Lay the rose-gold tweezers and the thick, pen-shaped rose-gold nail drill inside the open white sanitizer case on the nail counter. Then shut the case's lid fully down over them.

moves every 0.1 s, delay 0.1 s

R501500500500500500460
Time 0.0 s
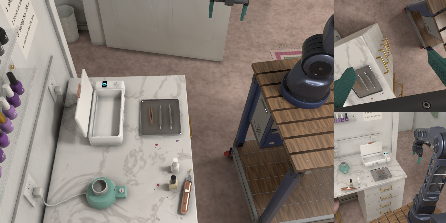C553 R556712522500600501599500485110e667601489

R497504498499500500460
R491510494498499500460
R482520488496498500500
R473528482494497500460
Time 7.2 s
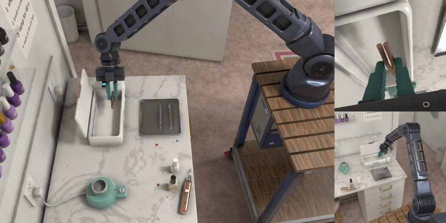C553 R443778477502584446600499502015e543652511

R501500500
hold
R501501500
R501508500
R501518500
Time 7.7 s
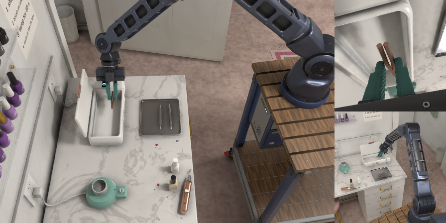C553 R443778477501584446600500502015e543651510

R500529500
R501533500
R500530499
R501524500
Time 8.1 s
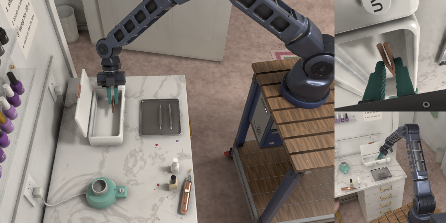C553 R443786477501584446600500502015e540656511

R501517500
R501512501500500500510
R501507500
hold
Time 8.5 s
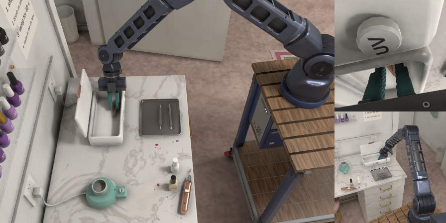C553 R443793477501584446600500502015e537660512

hold
hold
hold
R501490500e502497496
R500478500e506490494
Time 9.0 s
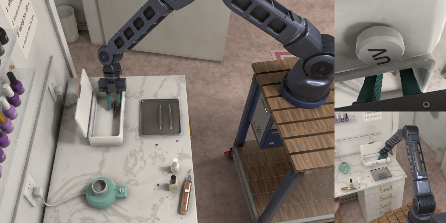C553 R443794476501584446600500502025e537661513

R500460500e513480493
R502448499e518474493
R507441492500501500500e523468490
R513444483500501500521
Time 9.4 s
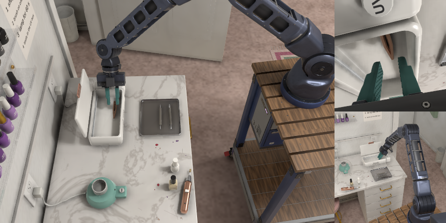C553 R443783476501584446600500502025e541654511

R523461468501502500500
R532480457502503500500
R538495448503503500500
R540500446503503500500
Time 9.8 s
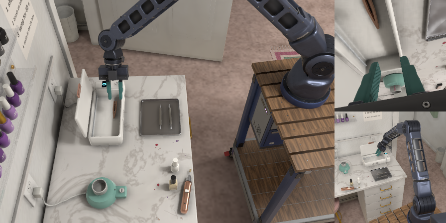C553 R449767467500585447600500500042e551642505

R540501445503503500500
R540501445502503500500e517483469
R540501445502503499500e517485469
R540501446502503499500
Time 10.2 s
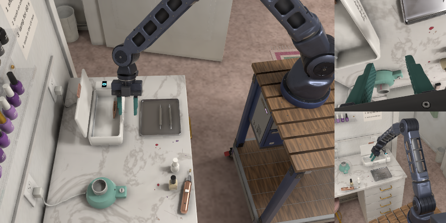C553 R463768447498586450600500496046e558634495

R539502446503503500500
R540502445503503500500
R539502445503503500500
R540501445502504500500
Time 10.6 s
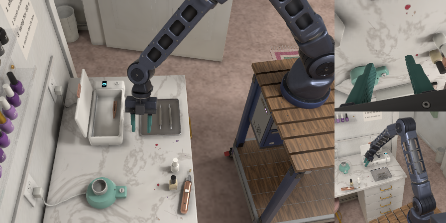C553 R476768428496588453600500492046e565629485

R539501446502503500500
R540501446502503500500e518493465
R539501445503503499500e518495462
R540501445503503499500e518496462
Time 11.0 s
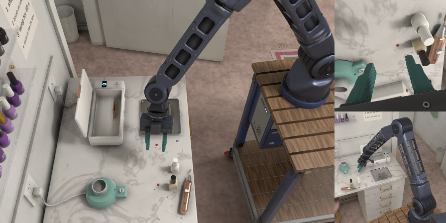C553 R490769409495589455599500488046e571625475

R539501445503503500500e518497464
R540502446502503500500e519498463
R538505447502503500500e517501462
R536510450502503500500e513504463
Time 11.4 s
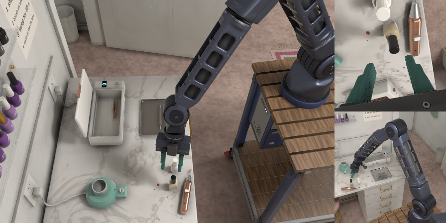C553 R503769389494591459599500484046e579623462

R528520461502503500500
R519528474
R510528488
R505522496
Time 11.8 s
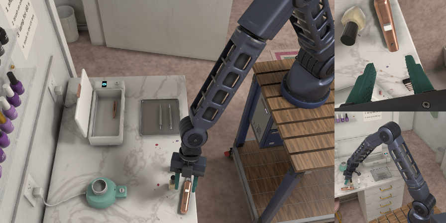C553 R514775374492592461598500480046e581626450

R502512499
hold
hold
hold
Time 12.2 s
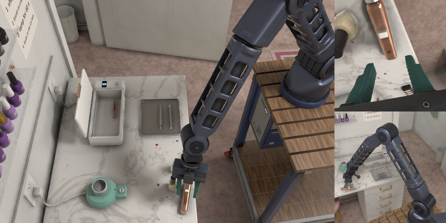C553 R515781373492592461598500480046e578628449

R500509497
R499518494
R498527490
R498528489
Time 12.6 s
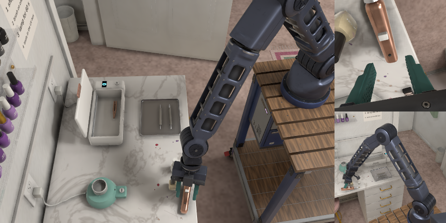C553 R514785372492592461598500480046e576630448

R498526489
R498521492
R499517493
R500513495
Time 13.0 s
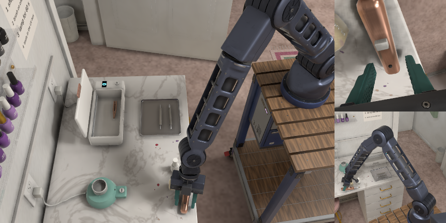C553 R513793368493592461598500480046e570637444

R500508496
hold
R501501500
R501501500500500500473
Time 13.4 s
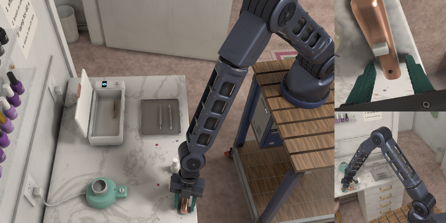C553 R513796367492592461598500480046e567639443

hold
R501500500
hold
hold
hold
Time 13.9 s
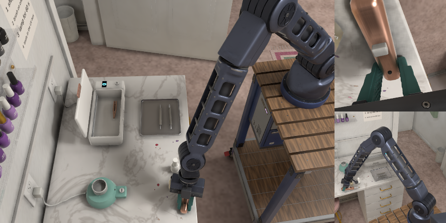C553 R513796367493592461598500480025e567639443

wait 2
R501489501
R501477501
R501459500
R499447501e537472501
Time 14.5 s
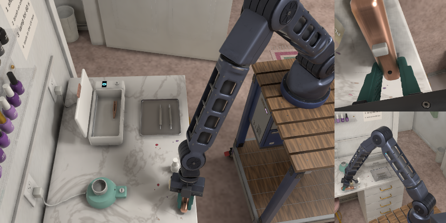C553 R513793367493592461598500480025e569637444

R493441508e536472507
R484444517501499500500
R471461531501498500500
R462479540500496500500
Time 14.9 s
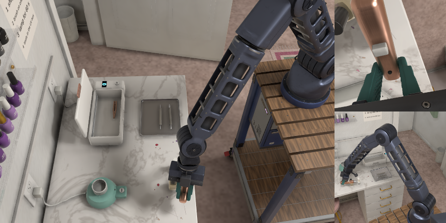C553 R511774369492592461598500480025e581627446

R455494548500496500500
R453499549500496500500
R453500549500496500500
R453500549500496500500
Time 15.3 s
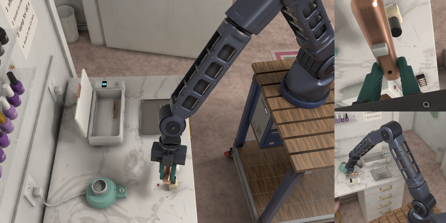C553 R496769385494592461599500485025e576627456

R454500549500496500500e474513520
R454500549501496500500
R454500549501496501500
R454500549500496501500
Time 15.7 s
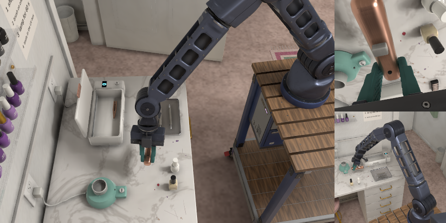C553 R477769404497592461600500491025e565632466

R453500550500497500500
R453499549500497500500
R453500549500496500500
R454500549500496501500e472524518
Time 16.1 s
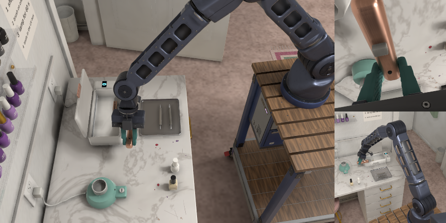C553 R462769420498592461600500495025e558636472

R454501549500496500500
R457502546500497500500
R464512538501497500500
R475521527
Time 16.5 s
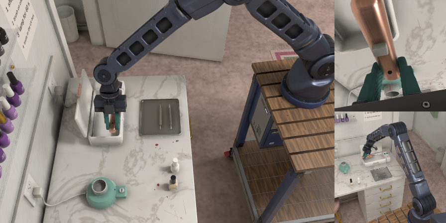C553 R446769437500592461600499500025e549644479

R487524514
R495519506500500501500
R499511501
hold
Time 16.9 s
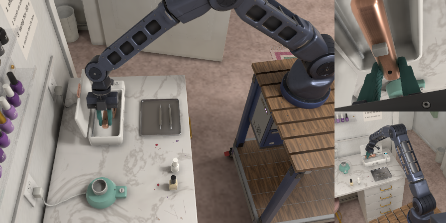C553 R439777444501592461600500501025e542651483

hold
hold
R500508500
R499518500
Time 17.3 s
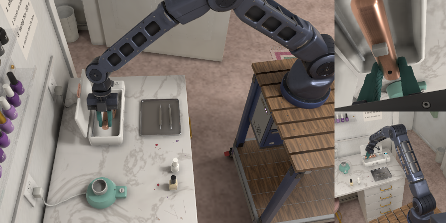C553 R439778444500592461600500501025e542652483

R497529500
R496533500
R496530500
R497524500e487519497
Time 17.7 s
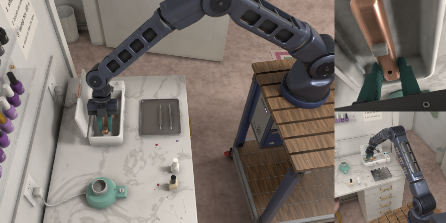C553 R437788444500592461600500501025e538657483

R498516500e491514496
R499512500500500500510e493512496
R500507501
hold
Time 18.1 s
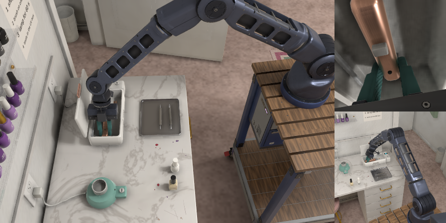C553 R437794444501592461600500501025e535661482

R501500500
hold
hold
R502491500
R504480501
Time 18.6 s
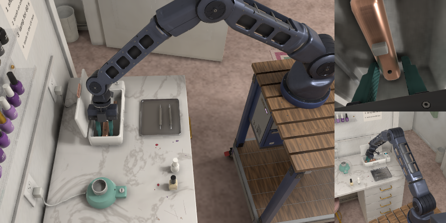C553 R436794444501592461600500501035e535662482

R504464503500500502500
R503454507501500504517
R499448514502500510500
R494448521504501515500
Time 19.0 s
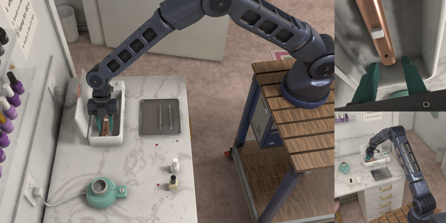C553 R437784445499592461600502501035e539655483

R491451527505502519500
R488454529505502520500e530467506
R487456530505502521500
R487457530505501521500
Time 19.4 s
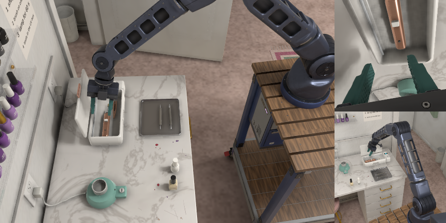C553 R434766453479592466598522500052e551641486

R487457529505501521500
R486459528505502519500
R481467522504502516500
R476477515503501511500
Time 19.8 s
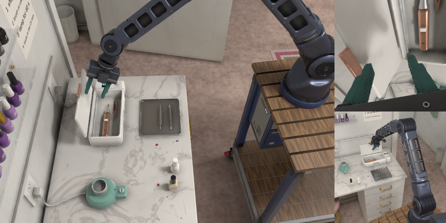C553 R429751463456586472589546501052e561632491

R477488508
R482495502501500503500
R490499500
hold
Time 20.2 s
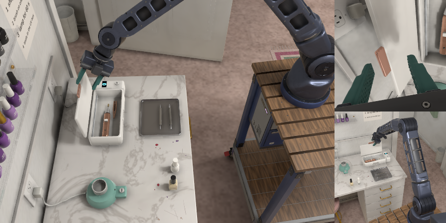C553 R421745468448582475584554501052e560632492

hold
hold
R497508498
R493517495
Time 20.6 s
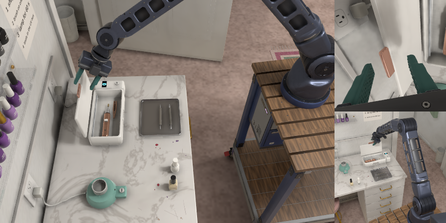C553 R420745467447581475584555501052e559633492

R493524493
R499523494
R512516496500500499500
R525510499500500498500
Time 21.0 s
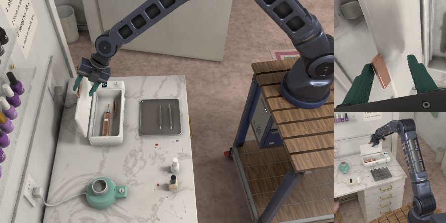C553 R418753465448581475584554501052e555636492

R538508500500500497500e514487501
R546512500500500496500e518485502
R550515501500500496500e518485503
R551516502500500496500e516486506
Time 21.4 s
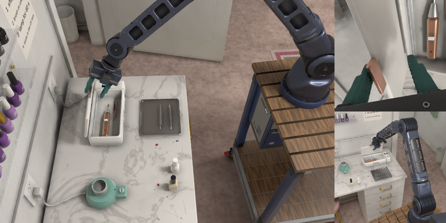C553 R431756465450583475585552501052e560632493

R549522502500500495500e512491507
R545527502500500495500e506496508
R539533501500500495500e498501508
R532534501500500496500e493506508
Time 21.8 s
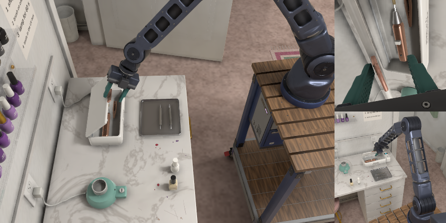C553 R447764465454585475588548501052e566628495

R525534500500500497500e489509507
R518531500500500497500
R512527500
R508522500500499498500
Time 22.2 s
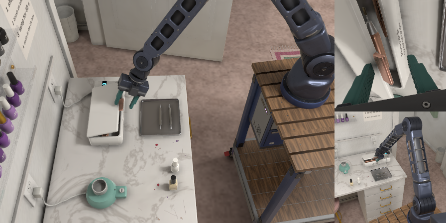C553 R455775465457587475590544501052e563630499

R506520501
R505520501500500499500
R504519501
R503520500
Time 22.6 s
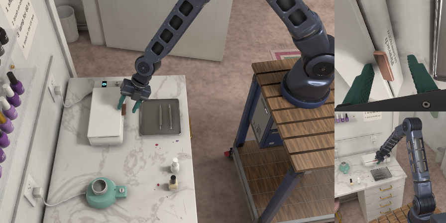C553 R457782465458587475590544502053e559633502

R503522501500500498500
R503524500
R503525500
hold
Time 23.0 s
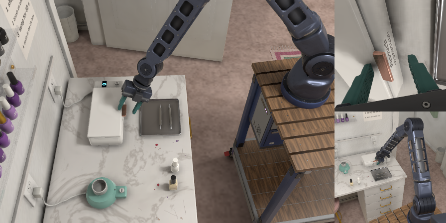C553 R457783465455586475588547502054e559634504

hold
hold
R503516500
R503506501
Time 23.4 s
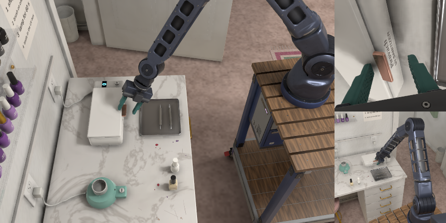C553 R457783465453585476587549502054e558635506

R504490501
R506472503e518483472
R510455506e531473475
R514446508500500498540e539469481
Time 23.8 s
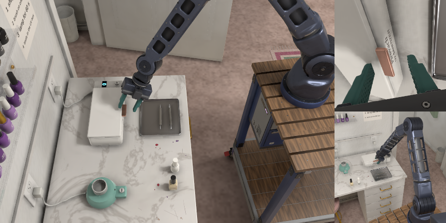C553 R458778466458587475590544502052e561632502

R518447511500500499540
R519450511500500499540
R517458510500500499540
R514466509500500500540
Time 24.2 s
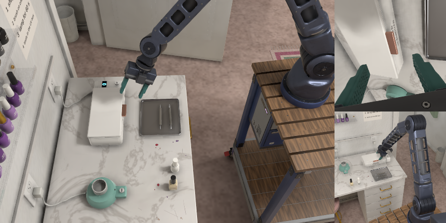C553 R464759470459588475591542502078e576621497

R511476506500500500521
R508483505
hold
hold
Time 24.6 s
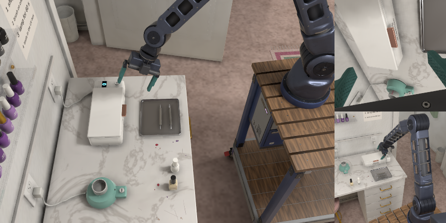C553 R467751472459588475591542502110e585615497

hold
R501500500
hold
hold
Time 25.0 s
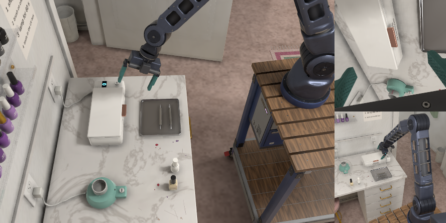C553 R467750472460588475591542502110e586615497

hold
hold
hold
hold
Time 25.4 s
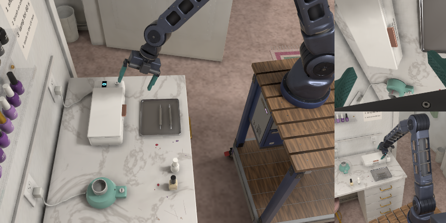C553 R467750472460588475591542502110e586615497

done
